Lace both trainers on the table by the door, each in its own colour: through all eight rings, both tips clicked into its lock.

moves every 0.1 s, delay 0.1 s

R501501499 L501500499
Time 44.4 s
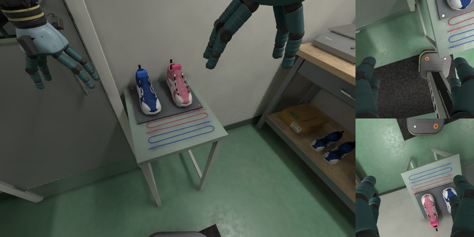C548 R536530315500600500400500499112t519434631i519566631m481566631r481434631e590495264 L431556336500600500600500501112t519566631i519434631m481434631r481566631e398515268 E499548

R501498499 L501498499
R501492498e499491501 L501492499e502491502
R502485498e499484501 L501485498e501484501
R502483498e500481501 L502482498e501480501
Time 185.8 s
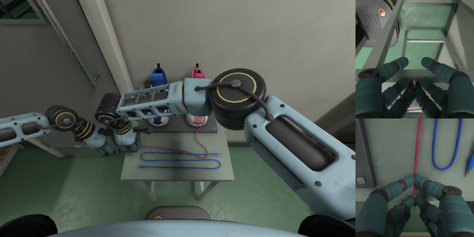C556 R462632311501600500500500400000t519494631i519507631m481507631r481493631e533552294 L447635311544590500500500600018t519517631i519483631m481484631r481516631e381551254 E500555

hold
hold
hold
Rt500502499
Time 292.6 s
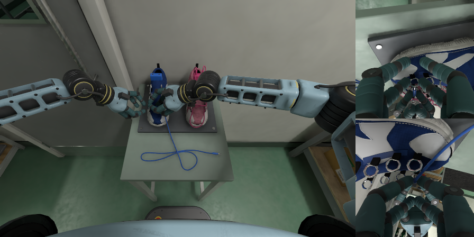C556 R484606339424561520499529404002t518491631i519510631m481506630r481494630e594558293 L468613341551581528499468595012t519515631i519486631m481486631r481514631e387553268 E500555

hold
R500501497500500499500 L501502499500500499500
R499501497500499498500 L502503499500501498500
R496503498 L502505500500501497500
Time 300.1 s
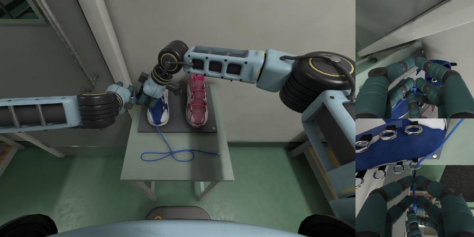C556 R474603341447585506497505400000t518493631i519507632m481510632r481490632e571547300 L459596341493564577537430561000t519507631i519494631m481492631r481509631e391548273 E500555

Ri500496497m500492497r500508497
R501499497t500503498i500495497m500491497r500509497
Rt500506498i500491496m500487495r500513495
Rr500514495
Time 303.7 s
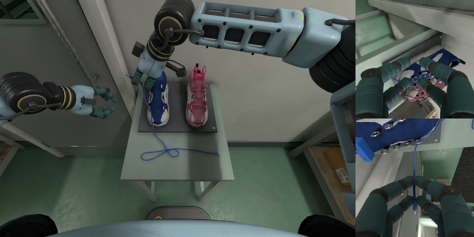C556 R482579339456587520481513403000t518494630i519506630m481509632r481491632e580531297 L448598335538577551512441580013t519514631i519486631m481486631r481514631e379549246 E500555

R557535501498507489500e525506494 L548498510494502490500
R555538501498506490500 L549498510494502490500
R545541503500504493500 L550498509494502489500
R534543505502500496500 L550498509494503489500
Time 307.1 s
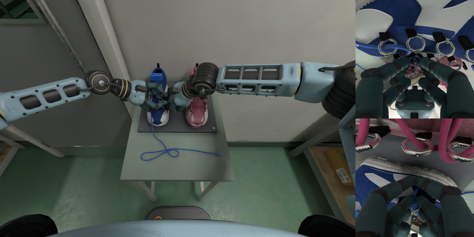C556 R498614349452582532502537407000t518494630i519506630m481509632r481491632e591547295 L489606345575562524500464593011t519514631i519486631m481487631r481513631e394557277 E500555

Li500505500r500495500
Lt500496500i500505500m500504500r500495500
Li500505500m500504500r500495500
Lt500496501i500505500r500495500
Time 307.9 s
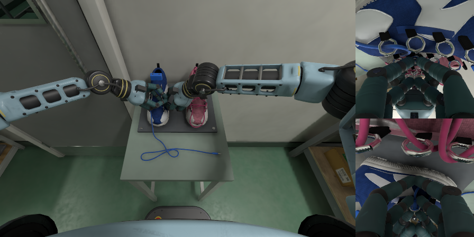C556 R498614349452582532502537407000t518494630i519506630m481509632r481491632e591547295 L489606345575562524500464593000t519509631i519493631m481493631r481505631e394557276 E500555

hold
Lr500494498
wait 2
Rt500504498i500493497m500488495r500511495
Rt500499499i500499498m500495497r500504497
Rt500493501i500507501m500503499r500497499
Rt500491501i500509501m500506499r500494499
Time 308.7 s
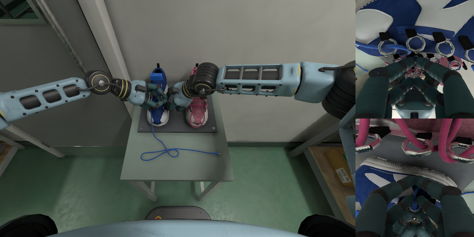C556 R498614349452582532502537407000t518493630i519506630m481510632r481490632e591547295 L489606345574562524500464593000t519509631i519493632m481492631r481505631e394557276 E500555

Rt500493501i500508501m500506500r500494499
hold
Rm500502500r500498500
hold
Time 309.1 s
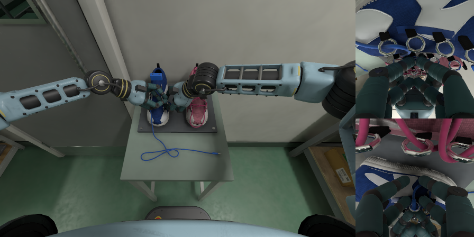C556 R498614349452582532502537407013t519485631i519515631m481515631r481485631e591547295 L489606345575562524500464593000t519509631i519493632m481492631r481505631e394557276 E500555

hold
Rr500501500
hold
R502500497
R504499497 L499500498
R506498497e499500501 L497498498
R507497496 L493497497
R508497496 L490495496
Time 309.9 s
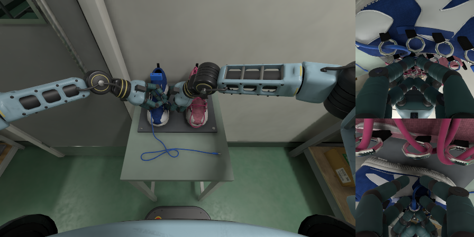C556 R499614348452582532502537407014t519485631i519515631m481516631r481485631e592547295 L489606345574562524500464593000t519509631i519493632m481492631r481505631e394557276 E500555

R508496496 L486494494503501501500
R508496497 L483492492508503503500
R508495496500499501500 L481491491513506504500
R509494496500499502500 L480490491517508505500
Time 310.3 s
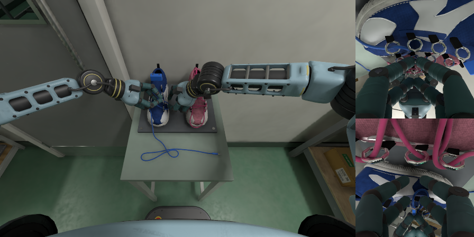C556 R502612348452582532502537407014t519485631i519515631m481516631r481485631e595546293 L483604344574562526502459591000t519509631i519493632m481492631r481505631e389556271 E500555

R509493495499498503500 L481491491519508505500
R509492495499498504500 L481491490520508506500
R509491495499498505500 L481491490520509506500
R509490495498498506500 L481490490520509506500
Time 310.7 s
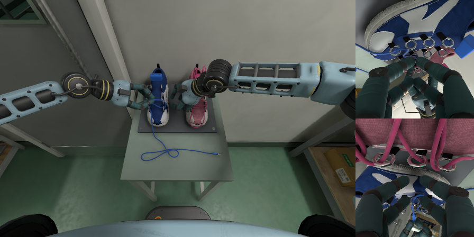C556 R505610347448580530503536407014t519485631i519515631m481516631r481485631e599546291 L476600341573560533514439578000t519509631i519493632m481492631r481505631e385555263 E500555

R506489495498497507500 L485492491520509503500
R503488495498497508500 L489494493520508499500
R497487496498496508500 L494497495520507495500
R491487496498496508500 L499499496519507492500
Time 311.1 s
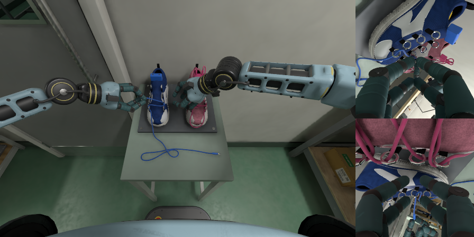C556 R506605346441576526503534406014t519485631i519515631m481516631r481485631e603548289 L471597339575553539523423560000t519509631i519493632m481492631r481505631e381555255 E500555

R486487497498496508500 L502501498519506489500
R484487497498497509500 L504502500518506488500
R483487497498497509500 L505503500518505487500
R483487496498497508500 L506503500518505486500
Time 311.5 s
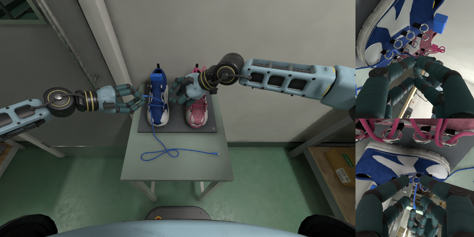C556 R502600346432570521503532405014t519485631i519515631m481516631r481485631e602550289 L472597339584533543516410540000t519509631i519493632m481492631r481505631e381561252 E500555

R484487497498496508500 L507503500518505485500
R484487496498496508500 L507503500517505485500e516541508
R484488496498497509500 L507503500517505485500e519541510
R483487497498497509500 L508503501517505485500
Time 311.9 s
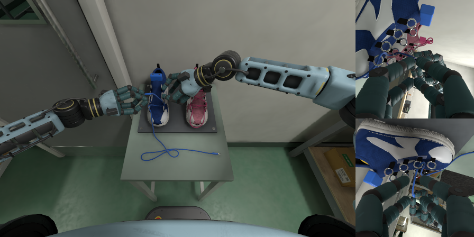C556 R495595345425564516505530405014t519485631i519515631m481516631r481485631e600552290 L474597340591510541501402520000t519509631i519493632m481492631r481505631e385573252 E500555

R483487497498497509500 L508503501517505485500
R484487497498496508500 L508504500517505485500
R485488496498497508500 L507503500516505487500
R487490497499497507500 L507503500514504489500
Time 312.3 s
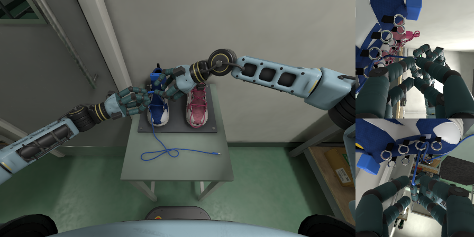C556 R490591345419557512506528404014t519485631i519515631m481516631r481485631e598554291 L476597341593488536486401502000t519509631i519493632m481492631r481505631e390582253 E500555

R490494497499498505500 L505502499510503492500
R492499498
R493504498
R494506499
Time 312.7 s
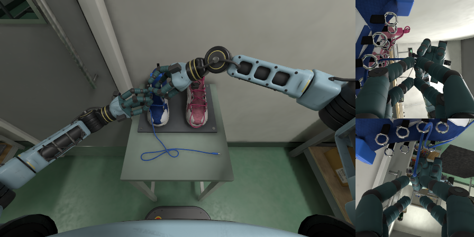C556 R485589344415552509507527404014t519485631i519515631m481516631r481485631e595557293 L478598341592473529475404490000t519509631i519493632m481492631r481505631e396590255 E500555

R494506499
R496505499
R497504499
R499502498
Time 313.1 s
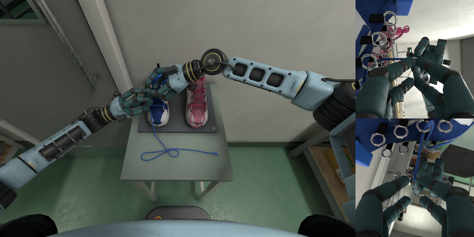C556 R483591345415552509507527404014t519485631i519515631m481516631r481485631e593558293 L478598341592473529475404490000t519509631i519493632m481492631r481505631e397590255 E500555

hold
hold
hold
R501499498501501500500t500505500i500495500m500495500r500505500
R502499498501502500500
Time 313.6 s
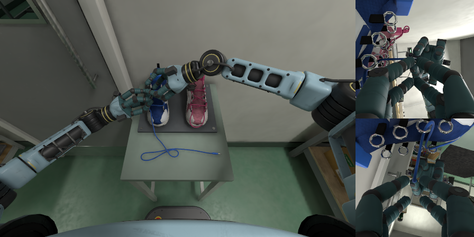C556 R483591345415552509507527404014t519485631i519515631m481516631r481485631e593558293 L478598341592473529475404490000t519509631i519493632m481492631r481505631e396590255 E500555

Rt500505500i500495500m500495500
Rt500506500i500495500m500495500r500505500
Rt500506500i500494500m500495500r500505500
Rt500500499i500499499m500495500
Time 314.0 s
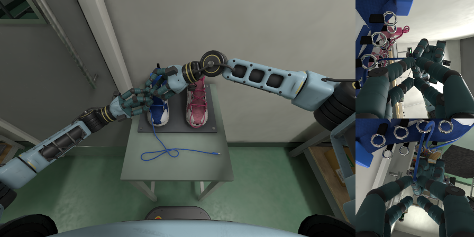C556 R483591345415552510505527404004t518491632i519511632m481510631r481491631e594557293 L478598341592473529475404490000t519509631i519493632m481492631r481505631e396590255 E500555

Rt500503499i500496499m500499500r500501500
Rt500506497i500491496m500495497r500504497
Rt500510496i500487494m500491495r500509495
hold
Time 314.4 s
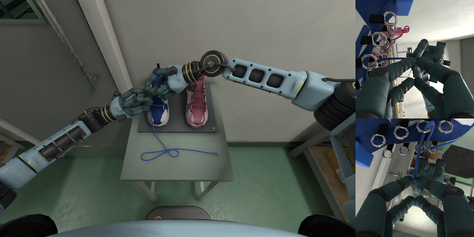C556 R483591345415552510505527404002t518492631i519510632m481507631r481493630e594557293 L478598341592473529475404490000t519509631i519493632m481492631r481505631e397590255 E500555

Rt500508497i500488495
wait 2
Lt500498499i500503499m500503499r500497499
Lt500501500i500499500m500501500r500501500
Lt500502500i500498500m500498500r500502500
Lt500504500i500496500m500496500r500504500
Lt500506500i500492500m500494500r500508500
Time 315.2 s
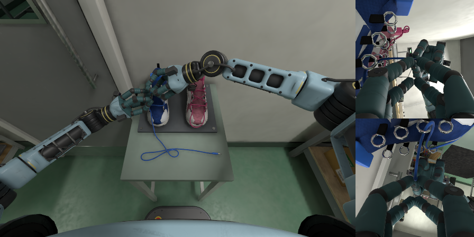C556 R483591345415552510505527404001t518492631i519510632m481506630r481494630e594557293 L478598341592473529475404490003t519510631i519491632m481491631r481507632e396590255 E500555

Lt500503500i500494499
Li500497499
hold
hold
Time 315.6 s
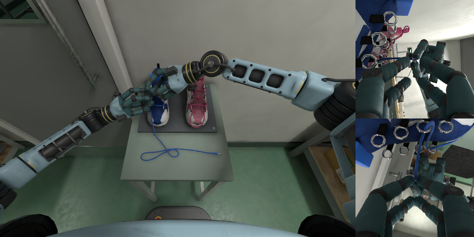C556 R483591345415552510505527404001t518492631i519510632m481506630r481494630e594557293 L478598341592473529475404490012t519514631i519486631m481486631r481514632e396590255 E500555

hold
L499500498
L496501499
R501500498501501500500 L491503500498499501500
R501501499503501499500 L487504502494498503500
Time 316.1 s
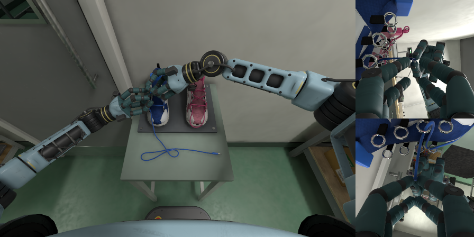C556 R483591345415552511505528404001t518492631i519510632m481506630r481494630e594557293 L477598341592474530476404490012t519514631i519486631m481486631r481514632e396589255 E500555

R501502500505502498500 L486504504488496505500
R501503500507503496500 L488504506484495507500
R501504501508504496500 L491503507481494509500
R501504501509504496500e494489504 L492503508480493509500
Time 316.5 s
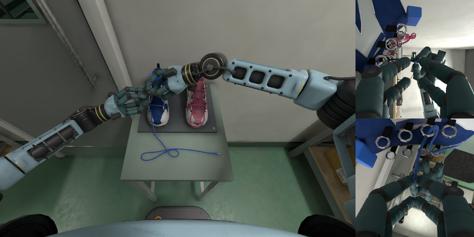C556 R483592346417554517503534406001t518492631i519510632m481506630r481494630e594555293 L472600344592487538483402506012t519514631i519486631m481486631r481514632e391584254 E500555

R501504501509504496500e492488505 L493503509480493510500
R501504501509504495500e493489504 L493502509480493510500
R501504500509504495500 L494502509479493510500
R501505500509504495500 L494502509479493509500
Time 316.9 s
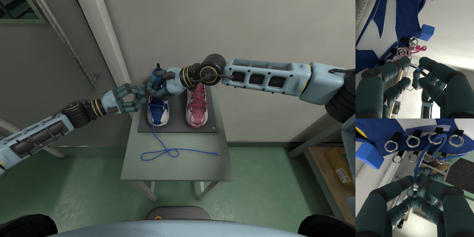C556 R484593347421555527501544410001t518492631i519510632m481506630r481494630e594548294 L470601348589508546493405530012t519514631i519486631m481486631r481514632e387575255 E500555

R501506499509504495500 L494502509479493509500
R501508499509504495500 L494502509480493510500
R500509499508504496500e490499504 L494502509480493510500e502482518
R499511498507503497500e491504504 L493503510479493510500e505472526
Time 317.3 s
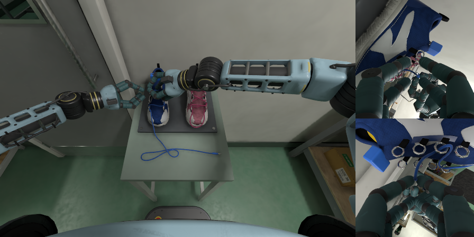C556 R484595349426556536499553415001t518492631i519510632m481506630r481494630e593545294 L468602352583529548500415552012t519514631i519486631m481486631r481514632e385565259 E500555

R499511497505502498500e491506504 L495503509479493510500e507470528
R500511497503502499500e492508504 L496503509480492511500e510469530
R500510497502501499500 L500506505481491512500e513472530
R500510496502501499500 L504509502482490513500e515471530
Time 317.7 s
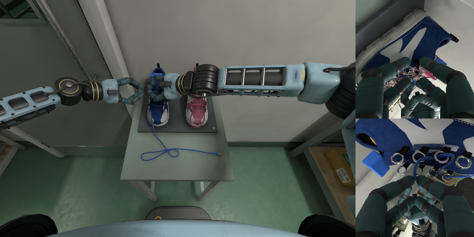C556 R484598349428556541498557418001t518492631i519510632m481506630r481494630e592548295 L466605355574550545504430571012t519514631i519486631m481486631r481514632e386554265 E500555

R500510496e494505503 L506510499484490513500e518471530
R500509496 L506510498487491512500e520475530
R500507496501500500500 L505507497491494509500
L503504497495496505500
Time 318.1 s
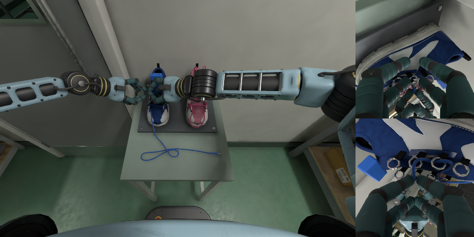C556 R483601349428556542498558419001t518492631i519510632m481506630r481494630e592550295 L468608355561566543505443582012t519514631i519486631m481486631r481514632e390545272 E500555

hold
hold
hold
hold
hold
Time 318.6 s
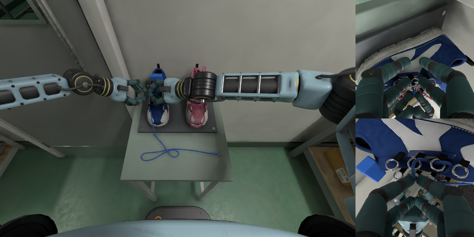C556 R483602349428555542498559419001t518492631i519510632m481506630r481494630e592551295 L468609355560568542504445583012t519514631i519486631m481486631r481514632e390544272 E500555

hold
L502500497
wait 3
R499502497500502499500 L502501498500501500500
R498502497501503499500 L503502499500501499500
R494503498 L503503500500502498500
R492505499 L503504500500502497500
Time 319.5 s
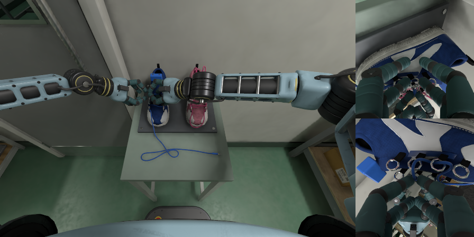C556 R483602349429556543497559419001t518492631i519510632m481506630r481494630e591552295 L468609355560568542504445583012t519514631i519486631m481486631r481514632e391544273 E500555

R490505500 L504504501500503496500
R490506500 L504504501500503496500
R491505499 L504504500500502496500
R493504499 L503503499500502497500
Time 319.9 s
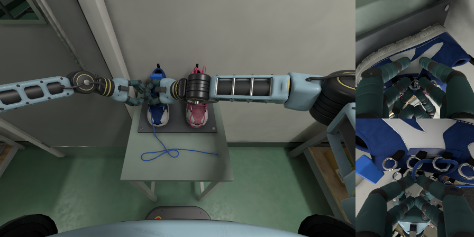C556 R479603350430556544497560420001t518492631i519510632m481506630r481494630e588554296 L470611356565565539505445583012t519514631i519486631m481486631r481514632e391549274 E500555

hold
L501501498
hold
hold
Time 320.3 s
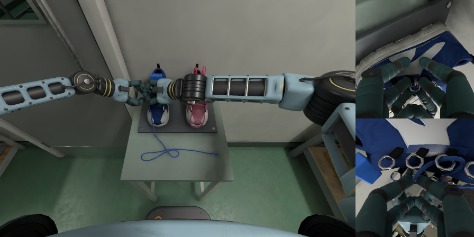C556 R478604351430555544496560420001t518492631i519510632m481506630r481494630e586555297 L470612357567564538505445583012t519514631i519486631m481486631r481514632e391550274 E500555

L501500498
hold
R501502496
R501503496
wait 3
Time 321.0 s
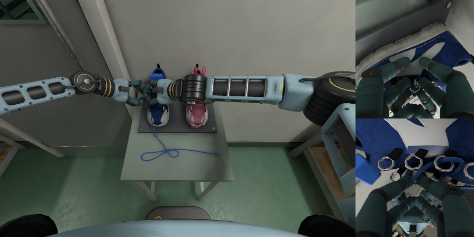C556 R478604351430555545496560420001t518492631i519510632m481506630r481494630e587555296 L470612357567564538505445583012t519514631i519486631m481486631r481514632e391550274 E500555

L501500498t500494500i500505500m500506500r500493500
L501501499
Lt500494500i500505500
Lt500494500i500505500m500506500r500494499
Li500505500m500505500r500498499
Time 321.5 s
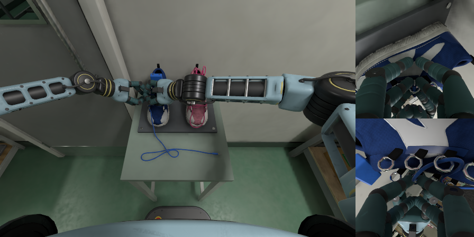C556 R478604351430555545496560420001t518492631i519510632m481506630r481494630e587555296 L470612357567564538505445583000t519507631i519491631m481491632r481509632e391550274 E500555

L501500498501500501500t500498499i500503499m500504498r500495498
Lt500498498i500504498m500506497r500493497
Li500504497m500505497
hold
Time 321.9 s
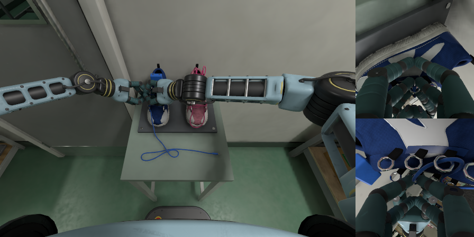C556 R478604351430555544496560420001t518492631i519510632m481506630r481494630e587555296 L470612357567564538505445583000t519506631i519493631m481492631r481508632e391550274 E500555

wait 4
Rt500506497i500489495m500494497r500506497
Rt500501498i500496497m500500499r500500499 L501500497
Rt500495500i500503499m500507501r500493501
Rt500493500i500505500m500509501r500491501
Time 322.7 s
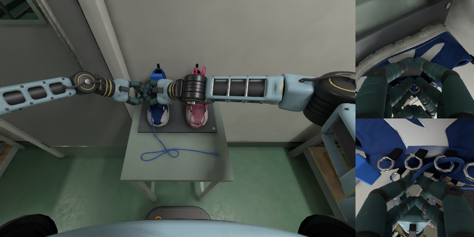C556 R478604351430555544496560420002t518492631i519510631m481506630r481494630e587555296 L470612357567564538505445583000t519506631i519493630m481492631r481508632e391550274 E500555

Rt500493500i500505500 L501500498
Rt500496500
Rt500499500
hold
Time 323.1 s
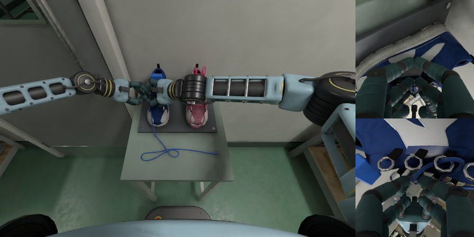C556 R478604351430555545496560420015t518484631i519515631m481515631r481485631e587555296 L470612357567564538505445583000t519506631i519493630m481492631r481508632e391550274 E500555

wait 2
R500500496
R499498494
R498496493 L499500498
R498494491 L497501499
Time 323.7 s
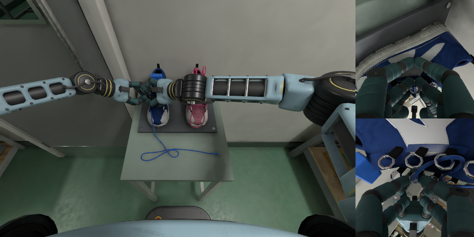C556 R478603351430555545496560420015t518485631i519516631m481515631r481485631e587555296 L470612357567564538505445583000t519506631i519493630m481492631r481508632e391550274 E500555

R497493491498500500500 L493502500
R497492491495501498500 L489503501500500502500
R498492493492501497500 L487499501502498506500
R500494495489501496500i500499500 L487492498505495511500
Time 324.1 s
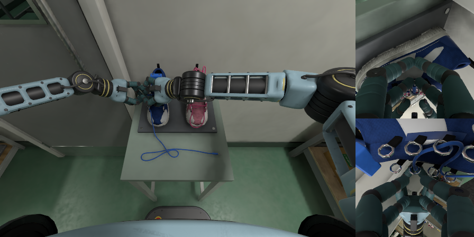C556 R477600349431559542497556417015t518485631i519516631m481515631r481485631e586551297 L466613358565565539506444583000t519506631i519493630m481492631r481508632e391550273 E500555

R501495498487501495500e484478505 L489486494508493516500e504487505
R502496499487501495500e483483505 L491483492509493518500e505468503
R502496500487502495500 L492482492509492520500e506475505
R502497501487502495500 L493480493510492520500e506481505
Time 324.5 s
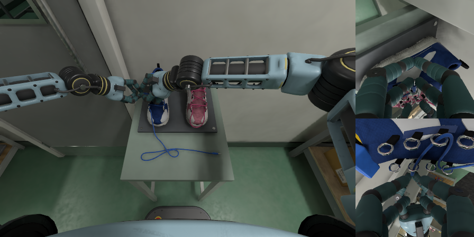C556 R477598349435568534498543410014t518485631i519515631m481515631r481485631e582543298 L462607357548572550511438578000t519506631i519493630m481492631r481508632e390540271 E500555

R502498501486502495500 L495481493510492520500e505493506
R501498501486501495500 L496481493510492520500e507494509
R502497501487501495500 L498480493510493520500e511491513
R502498501487501495500 L500480492511493520500e514489516
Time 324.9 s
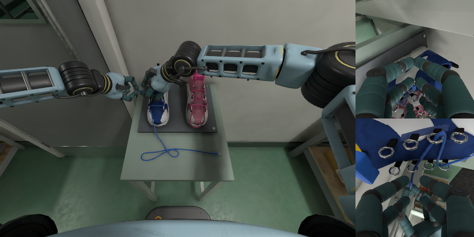C556 R477598350440576524498529404014t518485631i519515631m481515631r481485631e579543299 L460601355528574561519433572000t519506631i519493630m481492631r481508632e389539270 E500555

R503498501487502495500 L501481491511494520500
R502497501487502495500 L502481491511494520500
R503498501488502496500 L502482492510495519500
R502498500489501497500 L502485493508495516500
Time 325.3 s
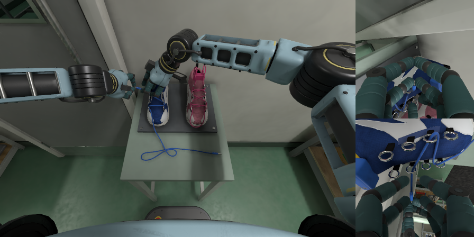C556 R478597351445582512498513401014t518485631i519515631m481515631r481485631e574543300 L459594353505569572530430565000t519506631i519493630m481492631r481508632e392534273 E500555

R501500500492501497500 L502489495506497512500
R497501499
R494502498
R493502497
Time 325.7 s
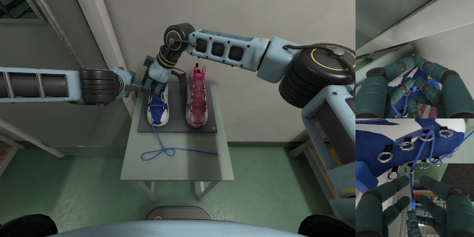C556 R477597352447585505497504400014t518485631i519515631m481515631r481485631e568544300 L459590352494564576537430561000t519506631i519493630m481492631r481508632e396531276 E500555

R493503497
R494502498
R497502498
R499501498
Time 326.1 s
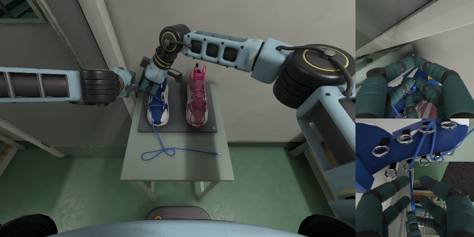C556 R474597352448585505497504400014t518485631i519515631m481515631r481485631e565544301 L459590352494564576537430561000t519506631i519493630m481492631r481508632e396531276 E500555

hold
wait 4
R502499498
hold
hold
